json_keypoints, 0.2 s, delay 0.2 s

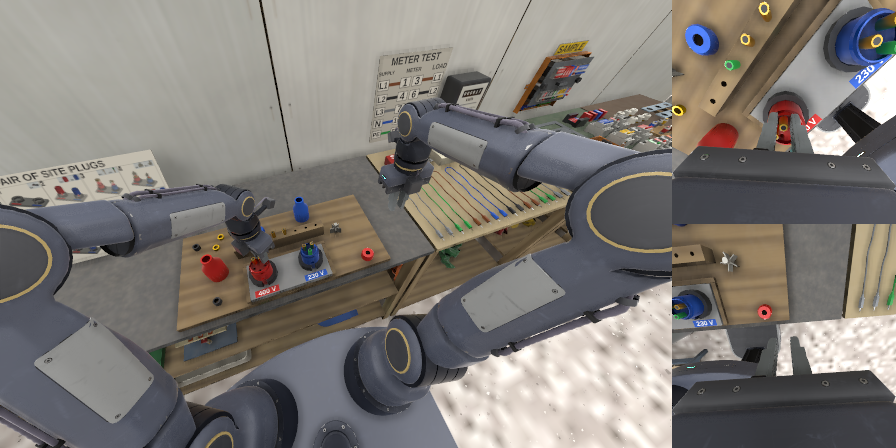R 370 -313 249, 0 0 -100, 0 -100 0, 17. L 423 65 116, 0 0 -100, -81 -58 0, 17. Base. Camera 43 -27 678, 58 -21 -78, -34 -94 0
{"right": {"points": [370.6, -313.1, 369.3, 370.2, -294.6, 249.4, 370.3, -331.3, 249.3]}, "left": {"points": [422.4, 65.7, 235.7, 407.7, 54.7, 115.7, 437.5, 76.0, 115.7]}, "base": [0.0, 0.0, 0.000]}

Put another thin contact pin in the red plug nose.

{"right": {"points": [370.6, -312.8, 369.3, 370.2, -294.5, 249.3, 370.3, -331.2, 249.4]}, "left": {"points": [423.1, 65.2, 248.7, 404.7, 51.6, 128.7, 441.7, 78.3, 128.7]}, "base": [-0.1, -0.1, 0.000]}
